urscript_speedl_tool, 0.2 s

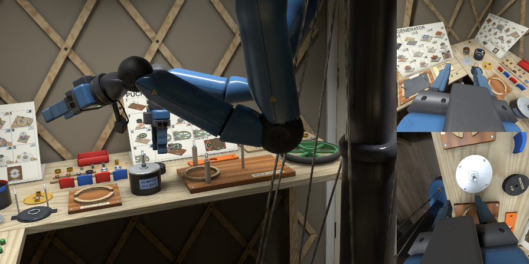R -147 387 1273, -5 99 -11, -33 9 94, 56. L -335 193 958, -88 39 28, 35 12 93, 56. Base. Camera 531, -2 26 97, 100 7 0

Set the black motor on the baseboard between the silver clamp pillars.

speedl(in_tool([-0.011, 0.078, 0.033, 0.19, 0.23, -0.63]), a=5) # right
rq_move(102) # right
speedl(in_tool([-0.070, 0.124, 0.040, -0.39, -0.32, 0.42]), a=5) # left
rq_move(103) # left
set_base([0.000, 0.000, 0.00])
